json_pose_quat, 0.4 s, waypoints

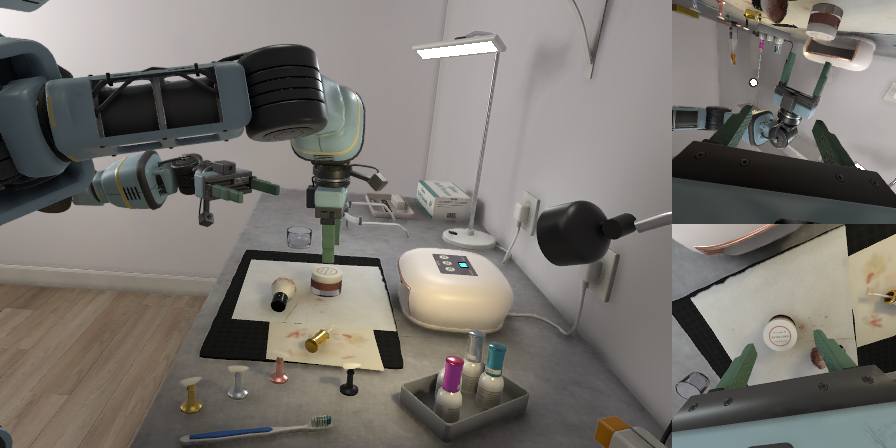R 608 -301 98, 6 -2 -100, -80 -60 -3, 80. L 559 -140 172, 6 -100 1, 100 6 1, 84. Camera -94 -929 433, 72 63 -29, 68 -73 7
{"right": {"position": [0.608, -0.301, 0.098], "rotation": [0.003, -0.893, 0.449, -0.030], "gripper": 0.080}, "left": {"position": [0.559, -0.140, 0.172], "rotation": [0.519, 0.485, 0.508, -0.487], "gripper": 0.084}}

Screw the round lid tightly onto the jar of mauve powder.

{"right": {"position": [0.578, -0.334, 0.162], "rotation": [0.035, -0.889, 0.442, -0.118], "gripper": 0.090}, "left": {"position": [0.559, -0.141, 0.173]}}
